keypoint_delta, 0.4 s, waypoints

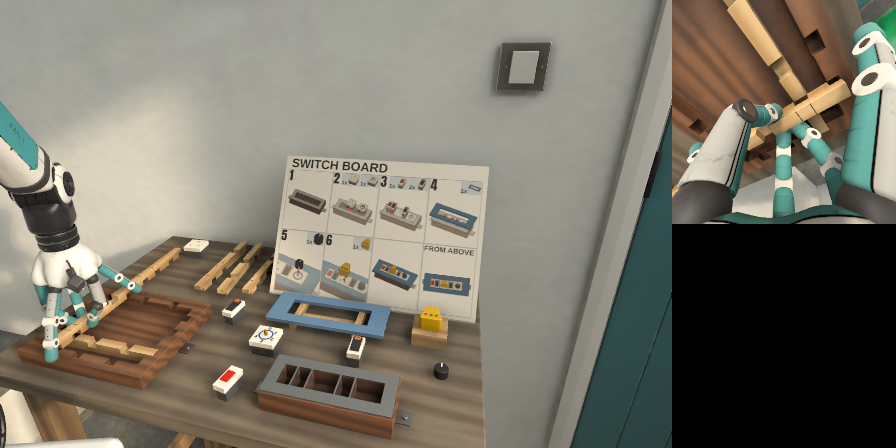R -467 455 627, 0 100 -1, -97 0 25, 14, tips 0 -16 147, 96 -31 141, 8 12 147, -9 12 147, -102 -33 138. Base. Camera 497, -1 40 92, 100 2 0

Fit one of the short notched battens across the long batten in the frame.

R501506498487499504514499497t500506498i506498496m500496498r500497499l496498497 B500500500
